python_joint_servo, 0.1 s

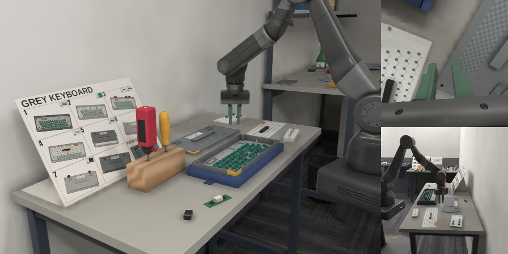R joints -16 41 85 0 54 60, 566 79 65, 0 0 -100, 70 72 0, 20. Torso joints 424. Base. Camera -374 1085 448, 74 -61 -28, -64 -77 -2
arm.servo_j([-0.281, 0.716, 1.481, 0.006, 0.945, 1.050])
arm.gripper.move(0.020)
torso.move(0.424)
base.move(0.000, 0.000, 0.000)

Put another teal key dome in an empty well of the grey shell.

arm.servo_j([-0.188, 0.769, 1.383, 0.000, 0.989, 0.961])
